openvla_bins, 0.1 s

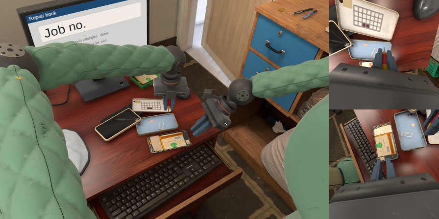R 108 74 1024, -67 64 38, -28 -69 67, 13. L 15 -12 1081, -4 70 71, 99 -5 10, 13. Base. Camera 824, 4 -70 -71

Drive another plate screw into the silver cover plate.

128 128 128 128 128 128 30 128 128 129 128 130 130 0 128 128 128
